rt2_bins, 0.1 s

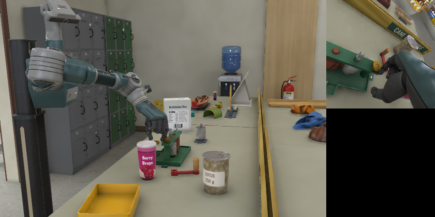R 520 -258 103, 1 -1 -100, 91 -42 1, 21, tips 15 20 124, 15 67 124, 6 43 74, -10 40 66, -21 39 59. Camera 634 -1357 414, -8 98 -18, 100 8 -2

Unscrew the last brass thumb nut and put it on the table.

0 133 132 128 128 128 128 188 128 128 128 128 129 128 128 128 128 128 128 128 128 128 128
